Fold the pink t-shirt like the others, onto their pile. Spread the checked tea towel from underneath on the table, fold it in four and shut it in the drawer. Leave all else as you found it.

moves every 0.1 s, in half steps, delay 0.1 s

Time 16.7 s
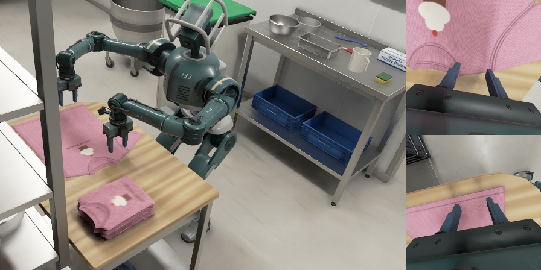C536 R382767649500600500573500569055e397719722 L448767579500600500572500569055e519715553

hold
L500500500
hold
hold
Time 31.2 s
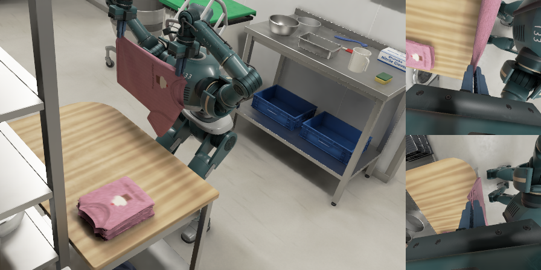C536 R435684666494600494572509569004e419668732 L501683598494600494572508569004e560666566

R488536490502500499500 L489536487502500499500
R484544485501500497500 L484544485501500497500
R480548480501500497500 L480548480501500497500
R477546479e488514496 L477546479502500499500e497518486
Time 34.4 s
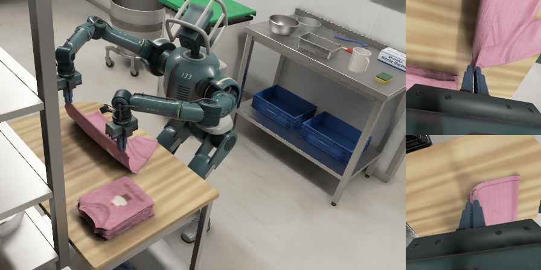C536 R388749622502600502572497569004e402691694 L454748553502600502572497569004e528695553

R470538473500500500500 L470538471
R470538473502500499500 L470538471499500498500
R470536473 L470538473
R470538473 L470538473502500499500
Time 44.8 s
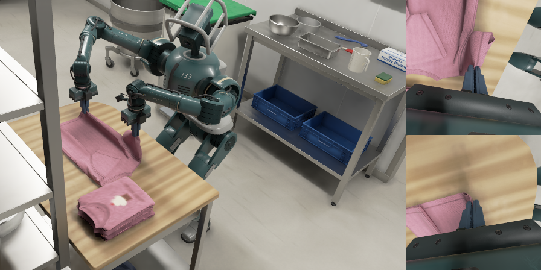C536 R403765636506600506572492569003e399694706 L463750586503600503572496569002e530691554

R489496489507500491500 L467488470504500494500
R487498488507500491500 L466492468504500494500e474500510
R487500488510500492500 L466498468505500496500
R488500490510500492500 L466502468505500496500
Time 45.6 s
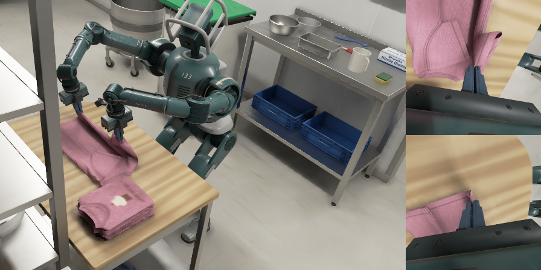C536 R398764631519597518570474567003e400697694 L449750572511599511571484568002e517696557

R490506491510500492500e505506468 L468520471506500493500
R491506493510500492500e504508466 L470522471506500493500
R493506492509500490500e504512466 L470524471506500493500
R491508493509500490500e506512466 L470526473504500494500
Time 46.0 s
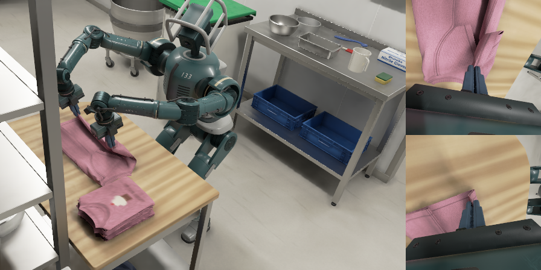C536 R397765629525594524568466565003e401699688 L443754566516597516571477567002e508701561

R491510493509500490500e506516466 L474530476504500494500
R493512492509500490500 L476534477505500496500
R493514494509500490500 L478538481505500496500
R493514494510500492500 L480540482503500497500
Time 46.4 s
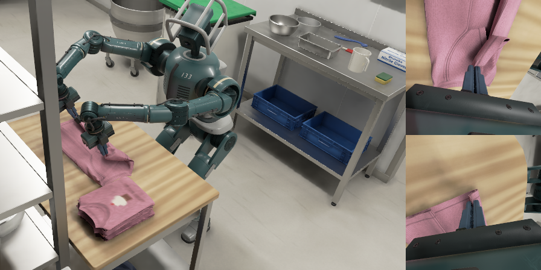C536 R395767628532590530565456562003e402703680 L437760561520596520569472566002e499708567

R497512497508500493500 L486534486501500497500
R497510499504500494500 L490524491501500497500
L494512496
R500502500502500499500
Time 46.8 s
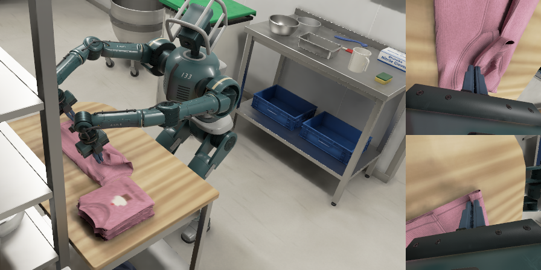C536 R394769627536587534563451560003e403706677 L435767559522595522569469566002e493713572

hold
hold
hold
hold
hold
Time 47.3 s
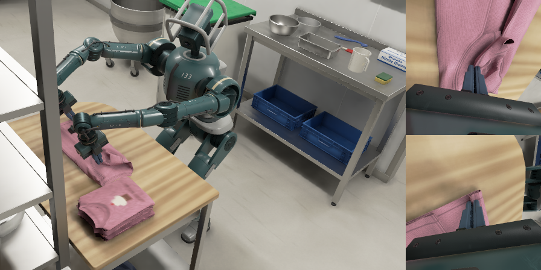C536 R394770627536587535563450560003e403706676 L435767559522595521569469566002e493713572

hold
R497500497497500503510 L497500497499500503510
R494500496494500507519 L493502492495500504521
R491500493491500510500 L489502489492500507500
R490500491487500511513 L487502488491500510518
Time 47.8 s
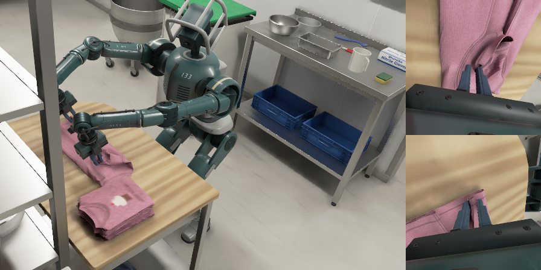C536 R393770626532589531565455562022e403705678 L433767557520596518570473566021e494712572

R489500489488500513500 L486502486491500510500
R487500488488500513500 L486502486493500509500
R486502486486500514500 L487500488493500509500
R486502486486500514500 L487500488492500507500
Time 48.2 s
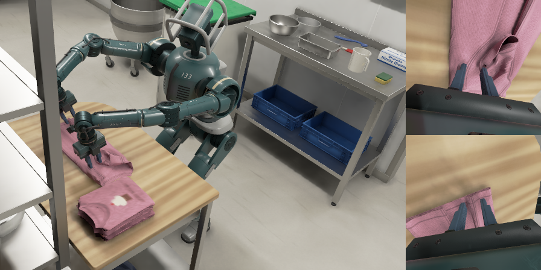C536 R391770624523595522568468565030e402703682 L430767554513598513571482568030e495711570

R486500486486500514500e499484513 L487500488494500507500
R486502486486500514500 L488502490494500507500e496492501
R487502488488500513500 L490500491494500507500
R488500490488500513500 L493498492494500507500
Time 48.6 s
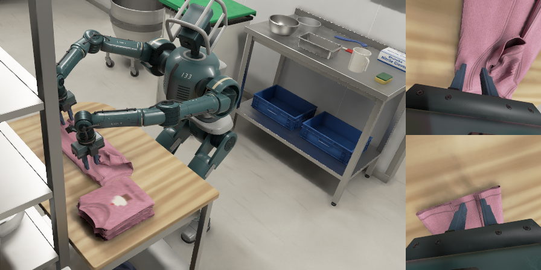C536 R387770621513598512571483568030e401701685 L428767552508599507572489569030e495710570

R490494491488500513500 L496494495494500507500
R495488493486500514500 L499490498492498507500
R497480497488500513500 L504482499492500507500
R497474499491500510500 L506476498496500506500
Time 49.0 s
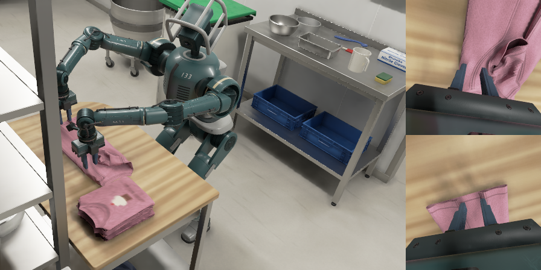C536 R386768620504600504572494569030e401698690 L428765551503600502572496569030e499707567

R499472498494500507500 L504472499498500505500
R499472498495500504500 L504472500497500503500
R500472500497500503500 L505472502
R500472500 L506474500498500501500
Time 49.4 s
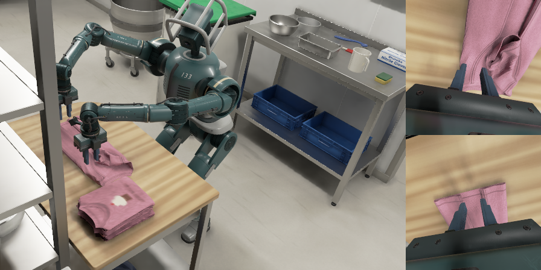C536 R386762619500600500572500569030e401695692 L429759551501600500572499569030e502703565

R500478500 L504480499
R500484500 L503486501
R500492500
hold
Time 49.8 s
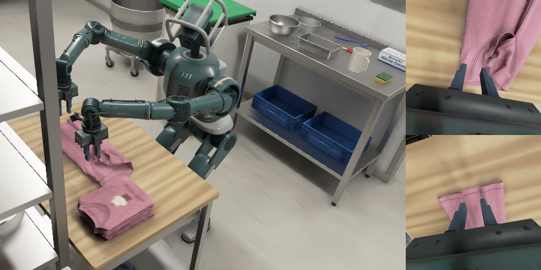C536 R386758619500600500572500569030e401694693 L429756551500600500572500569030e503701565

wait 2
L504502505
L511504513501500502503
L516506520e522488485
Re503492501 L520510525500500500506
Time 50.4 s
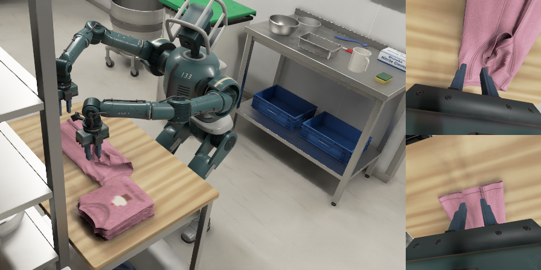C536 R386759619500600500572500569030e401694693 L431757553500600500572500569033e506700563

L519518527
L518524525
L514530520
L509532514
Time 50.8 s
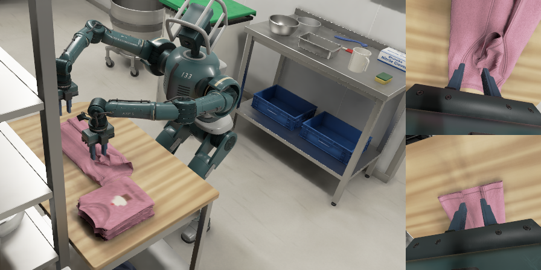C536 R386758619500600500572500569030e401693692 L435761558500600500572500569037e510700560

L507534508
L503536503
L501530502
L501522502
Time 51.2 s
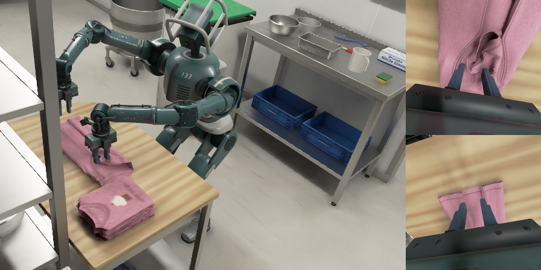C536 R386758619500600500572500569030e401693692 L436768560500600500572500569037e510703559

L500510500
hold
hold
hold
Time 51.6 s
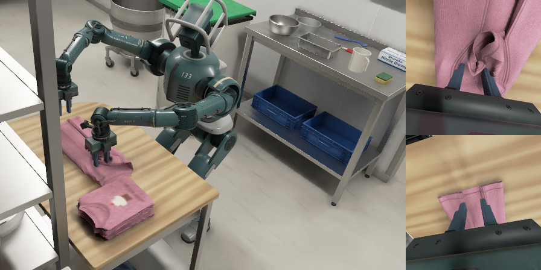C536 R386759619500600500572500569030e401693692 L436770560500600500572500569037e510704559

L500500500500500500494
hold
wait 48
L500500500500500500490
L500500500500500500490
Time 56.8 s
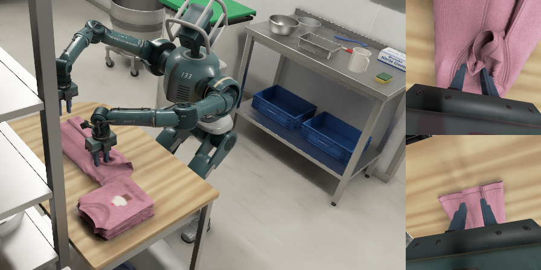C536 R386759619500600500572500569030e401693692 L436770560500600500572500569026e510704559

hold
hold
L500500500500500500494
hold
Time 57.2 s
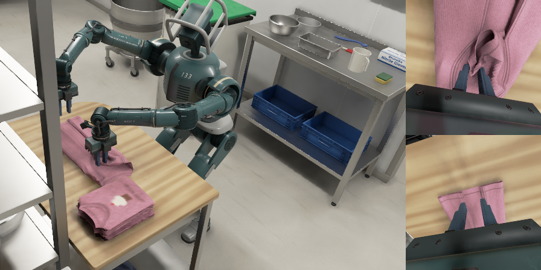C536 R386759619500600500572500569030e401693692 L436770560500600500572500569017e510704559

hold
hold
L500500500500500500494
hold
hold
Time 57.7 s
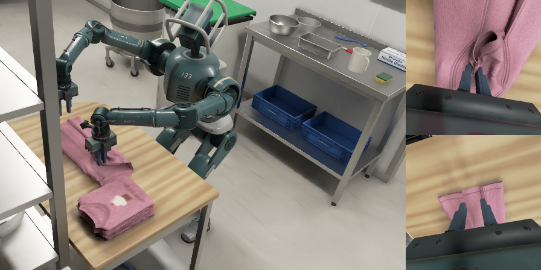C536 R386759619500600500572500569030e401693692 L436770560500600500572500569008e510704559

hold
L500500500500500500495
hold
hold
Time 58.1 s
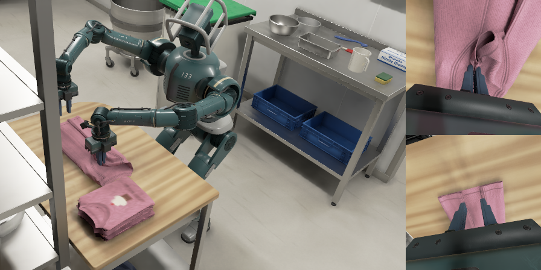C536 R386758619500600500572500569030e401693692 L436770560500600500572500569004e510704559

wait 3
L497496499
L496492495502500499500
L494486489503500497500
L492484486505500496500
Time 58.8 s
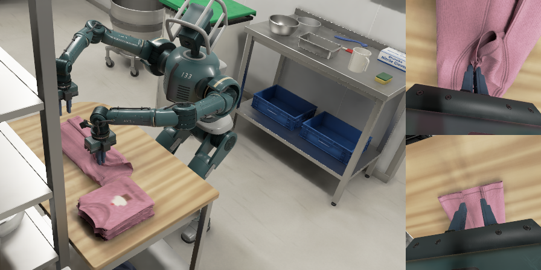C536 R386758619500600500572500569030e401693692 L435768559501600501572499569004e509704560

L489488483504500494500
L489494481504500494500
L488498479504500494500
L488500479505500496500
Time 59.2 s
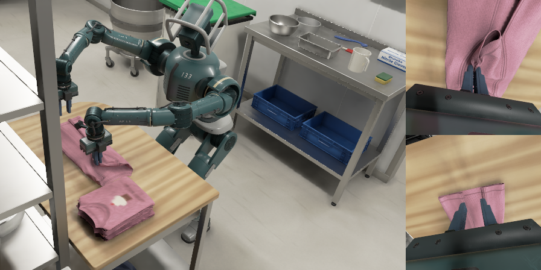C536 R386759619500600500572500569030e401693692 L433767555505600505572493569004e504706563

L486502480505500496500
L487506482503500497500
L490508485502500495500
L494506489
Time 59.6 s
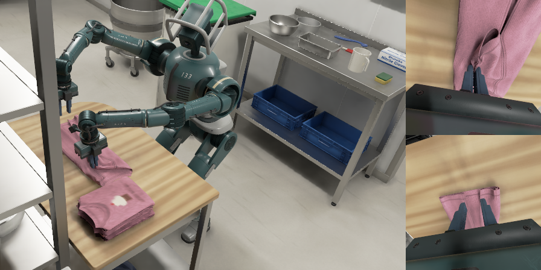C536 R386758619500600500572500569030e401693692 L430767551508599508572489569004e498710568

hold
L499500498500500500500
hold
L500500500
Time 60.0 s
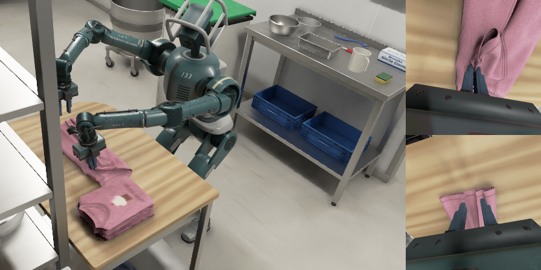C536 R386759619500600500572500569030e401693692 L430768551509599508572488569004e497710569

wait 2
L503494503
L507488506
L510480509
L514478514502500499500
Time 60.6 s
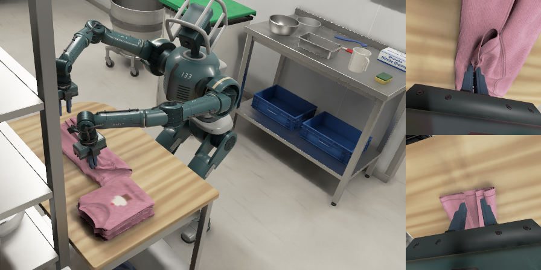C536 R386758619500600500572500569030e401693692 L431766551509599508572488569004e499708567

L515476518503500497500e514476492
L515478518
L518482519503500497500
L520486520
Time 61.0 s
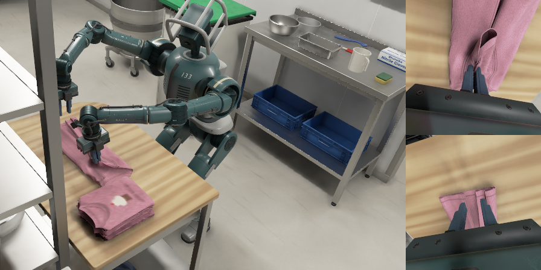C536 R386759619500600500572500569030e401693692 L434761555510599509572487568004e503704565

L521488522503500497500
L521488522503500497500
L522490524505500496500
L521492522505500496500
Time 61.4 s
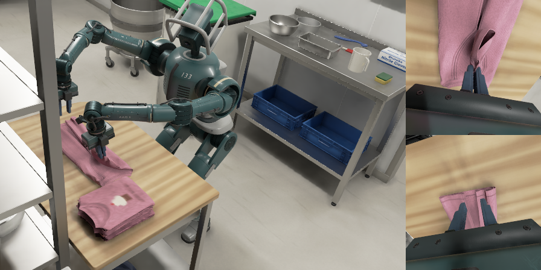C536 R386758619500600500572500569030e401693692 L438759559512599511571484568004e507702562

L515498516507500491500
L507504508510500488500
L498512501512500487500
L494518496512500487500
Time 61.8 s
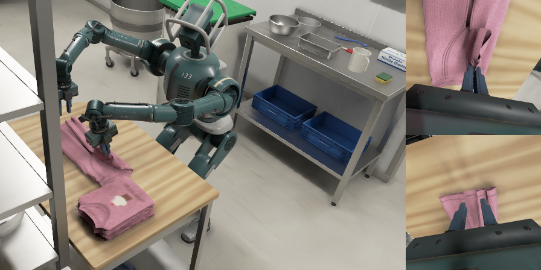C536 R386759619500600500572500569030e401693692 L441759562519596518570474567004e505704563

L493522492512500487500
L492526490511500489500
L491526488509500490500
L491524488505500492500
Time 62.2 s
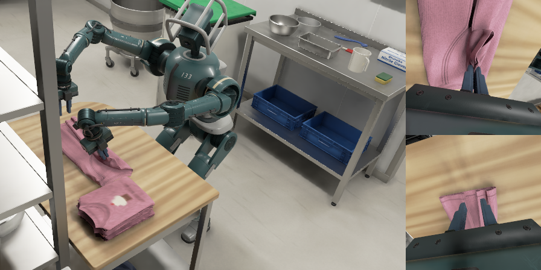C536 R386759619500600500572500569030e401693692 L439764560526593526567464564004e495711570

L493520492504500494500
L495514493
L499508496
hold
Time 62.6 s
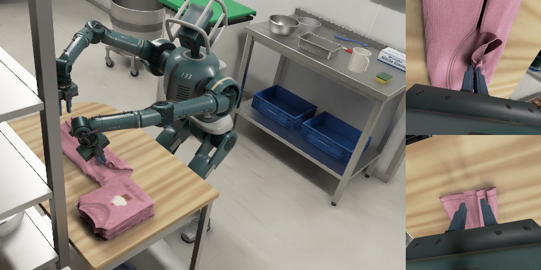C536 R386759619500600500572500569030e401693692 L438767559529591528566459563004e489716577

hold
hold
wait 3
R503506501
R506514504498500501497
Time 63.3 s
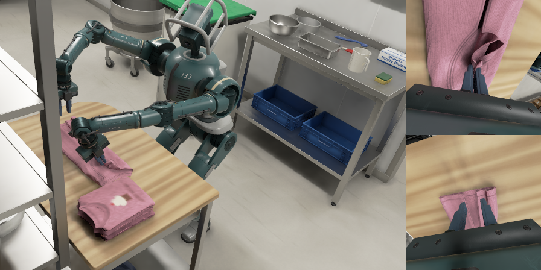C536 R386759619500600500572500569030e401693693 L438767559529591528566459563004e489716577

R509524507
R510530509
R509534507
R506534504
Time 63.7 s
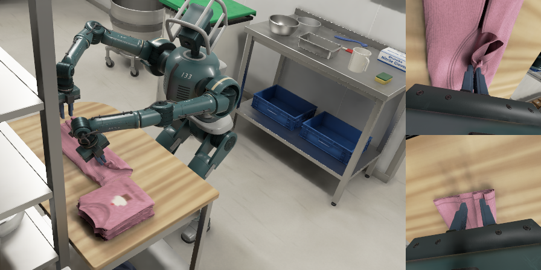C536 R388765621500600499572501569027e400695695 L438767559529591528566459563004e489716577

R503534503
R501534504
R501528502e499504492
R500520500e500502494
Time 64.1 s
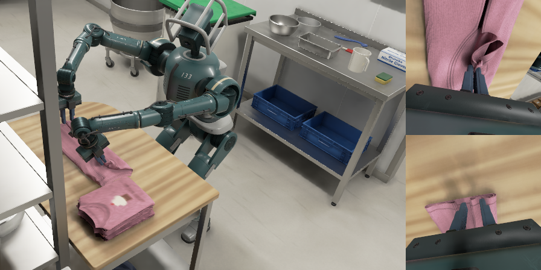C536 R389772622500600499572500569027e400698694 L438767559529591528566459564004e489716577

R501510497
R500504500
hold
hold
R500500500500500500494
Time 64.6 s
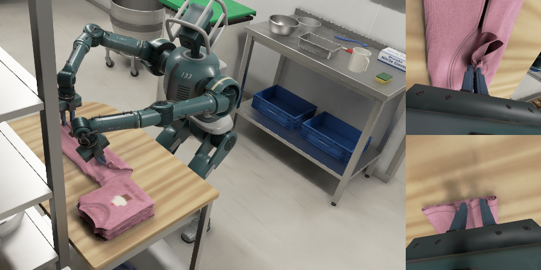C536 R389773621500600499572501569027e400698694 L438767559529591528566459564004e489716577

hold
hold
hold
R500502500500500500494
hold
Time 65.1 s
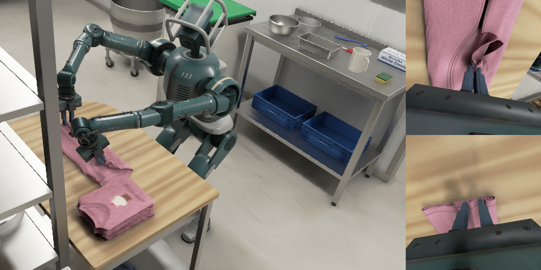C536 R389773622500600499572501569017e400698694 L438767559529591528566459563004e489716577

hold
hold
R500500500500500500495
hold
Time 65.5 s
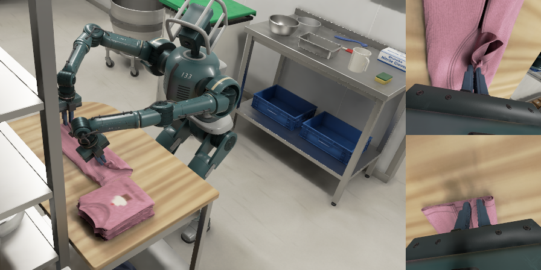C536 R389773622500600499572501569011e400698694 L438767559529591528566459563004e489716577

hold
hold
R500502500500500500497
R500502500500500500497
hold
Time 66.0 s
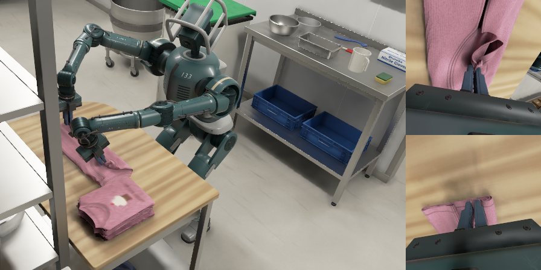C536 R389773622500600499572501569006e400698694 L438767559529591528566459563004e489716577

hold
R500502500500500500495
hold
hold
hold
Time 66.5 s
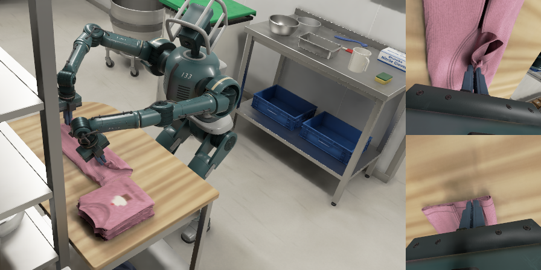C536 R389773622500600499572501569002e400698694 L438767559529591528566459564004e489716577

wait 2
R500496500 L501490502498500501500
R501490502 L504478505497500503500
R503482503 L507466508496500506500
R506476504 L511460513495500508500e545452455
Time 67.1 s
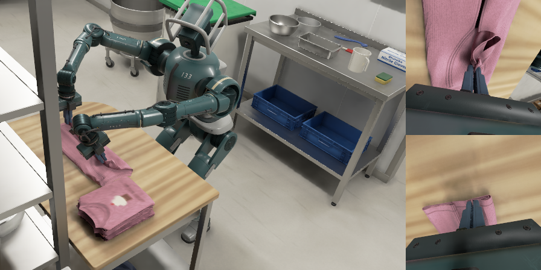C536 R389771622500600499572501569002e400697695 L439763560527593526567463564004e495711571

R507474506 L515456516493500509500
R507476508 L518458519491500510500
R510478509 L521460522491500510500
R512478510 L524466523489500511500
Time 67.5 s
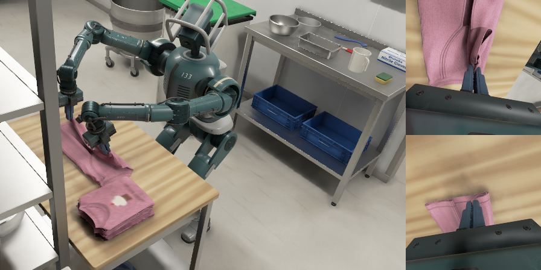C536 R391766623500600499572501569002e400695697 L442755563520596519569472567004e506701563

R516480513 L527474526490500512500
R516482515 L530478529490500512500
R516486515499500503500 L533482530490500512500e552468480
R517486517 L533486530490500512500
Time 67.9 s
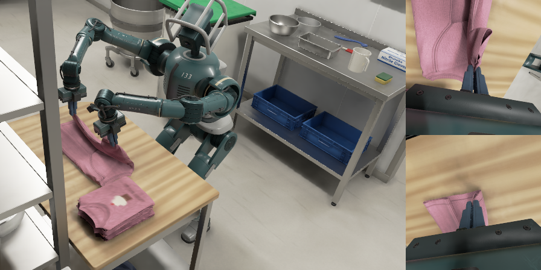C536 R394762626499600499572502569002e400693701 L448750569511599511571485568004e517694558

R518490519497500503500 L534488532489500511500
R520490518e504488522 L534490532489500511500
R520494518497500503500e505488524 L534492532489500511500
R520496518497500503500e503492525 L535496532490500512500
